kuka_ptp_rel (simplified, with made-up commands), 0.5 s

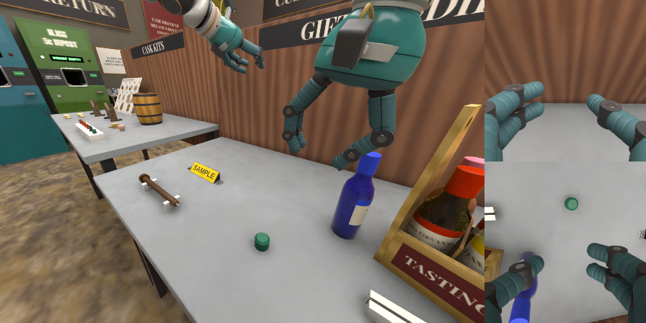R joints 110 30 -89 92 103 -65 -6, 423 89 207, 5 20 -98, 3 98 20, 44, tips 0 -31 145, 12 30 146, -12 30 146. L joints 109 88 -107 106 -141 26 -13, 634 344 341, 89 -11 -43, -12 -99 1, 44, tips 0 31 145, 12 -30 147, -12 -30 146. Torso joints 484. Base. Head 36 26. Camera 183 53 292, 73 52 -43, 58 -81 0

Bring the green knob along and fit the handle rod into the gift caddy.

R: PTP_REL {A1 -3.50, A2 -18.23, A3 -2.90, A4 -17.52, A5 0.83, A6 -8.70, A7 -28.29}
L: PTP_REL {A1 0.08, A2 0.04, A3 0.03, A4 0.10, A5 0.02, A6 0.11, A7 -0.02}
